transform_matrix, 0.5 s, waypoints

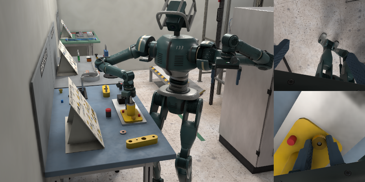R 314 -188 896, 0 0 -100, -100 -9 0, 27. L 311 390 1168, 0 0 -100, 34 -94 0, 110. Base. Camera 1668 674 1608, -81 -48 -35, -51 86 0
right matrix: 0.090 -0.996 -0.002 0.314 -0.996 -0.090 -0.001 -0.188 0.001 0.003 -1.000 0.896; gripper: 0.027
left matrix: 0.941 0.338 0.000 0.311 0.338 -0.941 -0.004 0.390 -0.001 0.004 -1.000 1.168; gripper: 0.110
base: 0.000 0.000 0.000

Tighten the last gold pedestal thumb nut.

right matrix: 0.091 -0.996 -0.002 0.314 -0.996 -0.091 -0.001 -0.188 0.001 0.003 -1.000 0.896; gripper: 0.038
left matrix: 0.941 0.338 0.000 0.311 0.338 -0.941 -0.004 0.390 -0.002 0.004 -1.000 1.169
